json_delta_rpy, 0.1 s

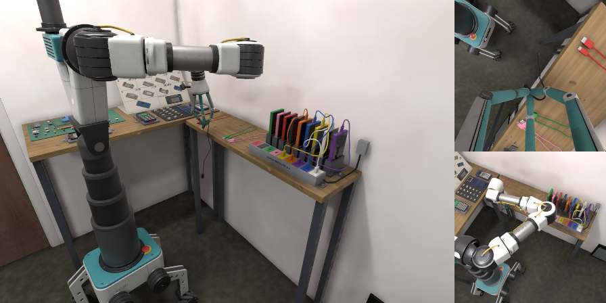R 477 -18 918, 10 -3 -99, 100 1 10, 0, tips 0 -8 199, 5 3 199, -5 3 199. Base. Camera -181 -922 1358, 58 66 -47, 75 -66 0

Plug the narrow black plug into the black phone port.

{}
